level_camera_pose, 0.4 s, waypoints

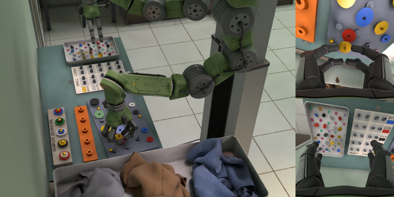R -249 1010 1658, 0 100 0, 38 0 -92, 126, tips 18 -74 147, 18 74 147, -18 74 147, -18 -74 147. L -93 1123 1087, 7 99 -9, 80 0 60, 25, tips 18 21 131, 18 -20 131, -18 -10 127, -18 10 127. Base. Camera 1174, 0 65 76, 100 0 0
R438753664500600500538500408126t500500500i500500500m500500500r500500500 L477781522507599491580500560025t500500500i500500500m500500500r500500500 B500500500

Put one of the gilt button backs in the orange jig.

R438752665 L460780514503599489594500533010t500496498i500507497m500498501r500502501
